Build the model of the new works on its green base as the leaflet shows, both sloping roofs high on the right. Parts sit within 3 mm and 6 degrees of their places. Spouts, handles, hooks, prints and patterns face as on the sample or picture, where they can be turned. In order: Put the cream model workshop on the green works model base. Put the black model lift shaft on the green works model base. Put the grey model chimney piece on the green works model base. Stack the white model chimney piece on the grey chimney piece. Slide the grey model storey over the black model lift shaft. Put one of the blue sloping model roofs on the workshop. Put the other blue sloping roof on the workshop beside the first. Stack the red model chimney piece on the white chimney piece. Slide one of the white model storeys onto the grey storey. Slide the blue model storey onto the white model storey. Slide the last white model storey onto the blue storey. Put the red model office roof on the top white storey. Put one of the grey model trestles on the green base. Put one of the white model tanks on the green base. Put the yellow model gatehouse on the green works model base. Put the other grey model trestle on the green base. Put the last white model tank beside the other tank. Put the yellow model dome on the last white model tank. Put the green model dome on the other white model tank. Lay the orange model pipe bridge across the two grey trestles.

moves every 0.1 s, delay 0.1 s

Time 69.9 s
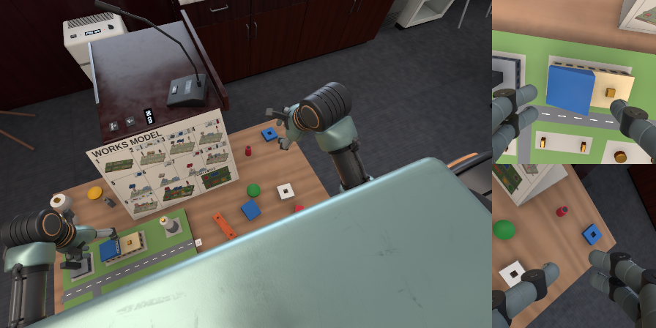C563 R528632343483589542517461590027t500477645i512522646m488522646e576626267 L393675272500600500588500548070t500544646i512457647m488457647e415622196

hold
hold
L500500499
hold
hold
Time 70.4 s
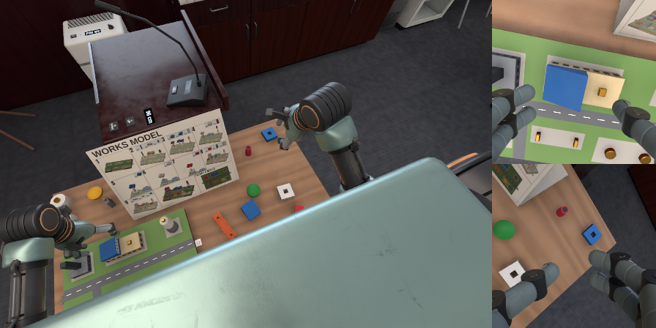C563 R528632343483589542517461590027t500477645i512522646m488522646e576626267 L394672274500600500586500551073t500546646i512456646m488456646e415622197

B497498498
B490491494
B479481487
B468472481
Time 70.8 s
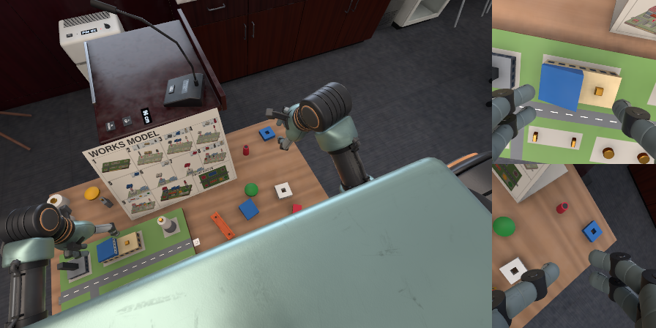C563 R528632343484589542517461590027t500477645i512522646m488522646e577626266 L395673273501600500586500551073t500546646i512456646m488456646e416622196

B460466477
B456463474
B457463474
B461467477
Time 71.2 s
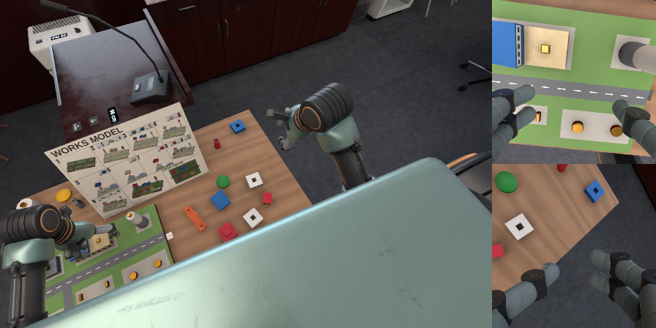C563 R527632343483589542517461590027t500477645i512522646m488522646e573626268 L394671273500600500586500551073t500546646i512456646m488456646e411622197

B467472480
B476480485
B488489492
B498494495
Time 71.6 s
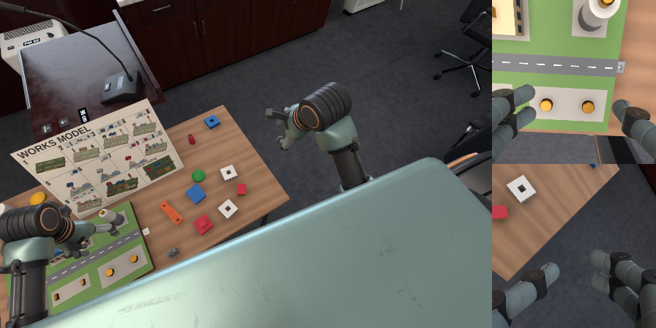C563 R527632344482589542518461590027t500477645i512522646m488522646e573626268 L393672274499600500586500551073t500546646i512456646m488456646e412622198

B503487489
B506472479
B507457470
B508447463
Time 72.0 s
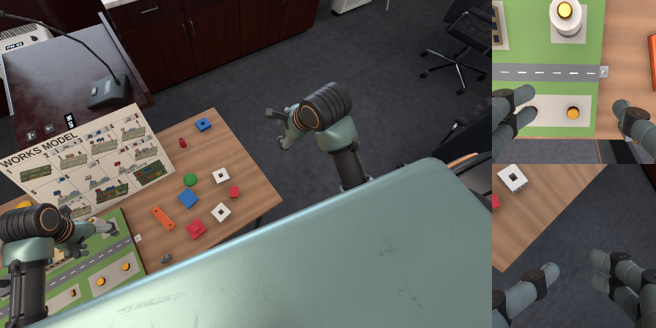C563 R529632344484589542517460590027t500477645i512522646m488522646e578626267 L396673274501600500586499551073t500546646i512456646m488456646e417622196

B508444460
B508446461
B507452465
B505463472
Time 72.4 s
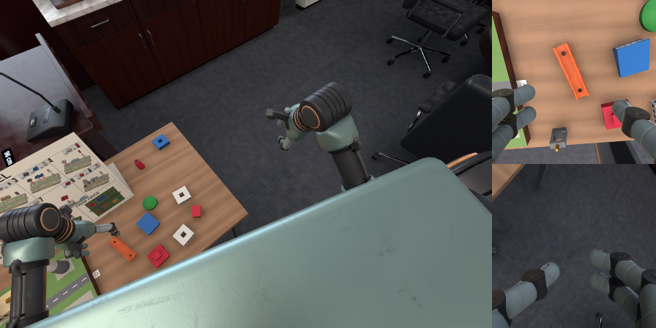C563 R527633343482589542518461590027t500477645i512522646m488522646e571626264 L393671273499600500586501551073t500546646i512456646m488456646e410622193

B503477482
hold
hold
hold
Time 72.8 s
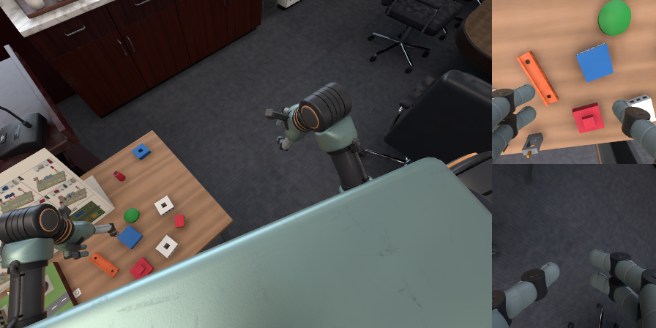C563 R527633343482589542517461590027t500477645i512522646m488522646e574626265 L393672273499600500586501551073t500546646i512456646m488456646e413622196

hold
hold
hold
hold
